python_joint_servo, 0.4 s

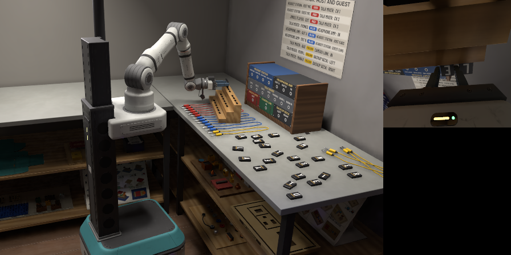R joints -33 59 99 58 -79 -17, 711 204 132, 92 -39 1, 39 92 1, 35. Torso joints 519. Base. Camera -636 -1766 796, 46 81 -38, 88 -48 3
arm.servo_j([-0.579, 1.036, 1.736, 1.009, -1.383, -0.300])
arm.gripper.move(0.035)
torso.move(0.519)
base.move(0.000, 0.000, 0.000)

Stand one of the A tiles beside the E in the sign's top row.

arm.servo_j([-0.594, 1.019, 1.758, 1.023, -1.390, -0.299])
